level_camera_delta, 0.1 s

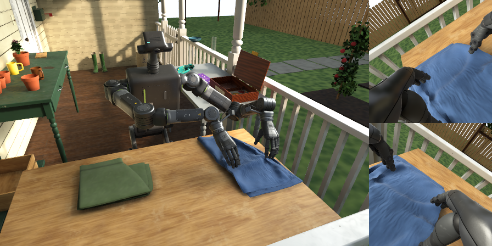R 215 695 895, 17 98 6, 46 -3 -89, 96, tips 15 -13 123, 21 104 125, 4 106 126, -13 107 122, -28 104 102. L 378 689 949, -18 98 -8, -22 4 97, 96, tips 15 13 123, 21 -105 124, 4 -106 126, -13 -107 122, -28 -104 102. Base. Camera 756, 0 50 87, 100 0 0

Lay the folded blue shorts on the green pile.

R502503500500500499500t500500500i500502499m501500500r500500500l500500500 L498504498500500501500t500500500i500500500m500500500r500500500l500500500 B500500500
